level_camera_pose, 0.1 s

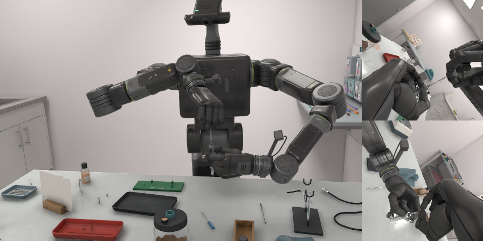R 76 271 931, -7 97 -22, 55 -15 -82, 0, tips 18 37 107, 19 52 108, 7 43 70, -10 41 63, -22 39 57. L 68 326 939, -71 -17 69, 70 1 72, 0, tips 18 -35 106, 19 -55 108, 7 -45 62, -11 -43 55, -23 -42 51. Base. Camera 502, -1 24 97, 100 4 0
R519568483493597478555485418000t500500500i500500500m500500500r500500500l500500500 L517581485429483569570501572000t500500500i500500500m500500500r500500500l500500500 B500500500

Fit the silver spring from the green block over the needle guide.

R519569483t500502499i501498499 Lt502480489i505520482m500500499l501500499
